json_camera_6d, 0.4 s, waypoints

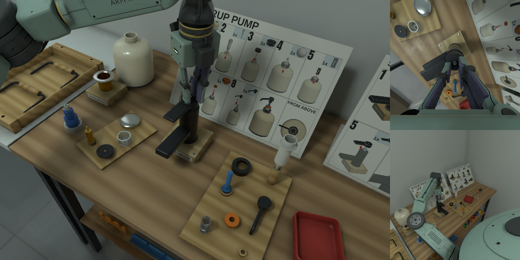R -6 -82 631, -5 68 73, 86 -35 38, 16. Camera 589, 5 -68 -73
{"arm": {"position": [-0.006, -0.082, 0.631], "rotation": [-0.516, -0.645, 0.564, 0.855, -0.348, 0.384], "gripper": 0.016}}

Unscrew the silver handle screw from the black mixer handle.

{"arm": {"position": [-0.012, -0.083, 0.631], "rotation": [0.376, -0.664, 0.646, 0.925, 0.308, -0.222], "gripper": 0.016}}
